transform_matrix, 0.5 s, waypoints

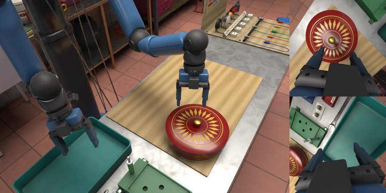R 463 -267 173, 34 -4 -94, -61 -77 -18, 94. L 615 117 170, 15 -19 -97, -79 -61 0, 80. Camera 903 -362 747, -53 47 -70, 72 69 -8
right matrix: 0.717 -0.610 0.337 0.463 -0.636 -0.771 -0.043 -0.267 0.286 -0.184 -0.941 0.173; gripper: 0.094
left matrix: 0.589 -0.795 0.147 0.615 -0.770 -0.607 -0.194 0.117 0.243 0.001 -0.970 0.170; gripper: 0.080

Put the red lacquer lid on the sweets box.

done
